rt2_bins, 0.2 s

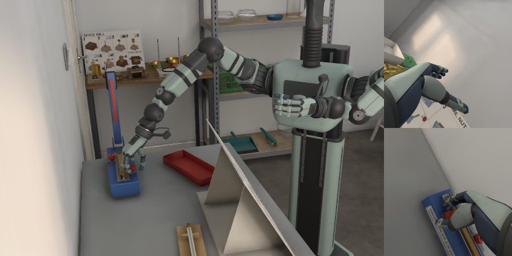R 607 -403 74, 0 2 -100, 92 -40 -1, 29, tips 13 18 105, 19 61 105, 6 57 104, -9 34 54. L 485 53 356, 37 -91 18, -91 -39 -10, 81, tips 13 10 103, 18 -89 104, 3 -89 105, -11 -90 102. Base. Camera 1607 507 755, -77 -52 -37, -54 84 -4

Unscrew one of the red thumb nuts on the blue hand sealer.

0 128 128 128 127 127 46 138 128 128 128 128 128 128 127 131 128 128 128 128 128 128 128 128 128 128 0 128 128 128 128 128 128 128 128 128 128 128 128 128 128 128
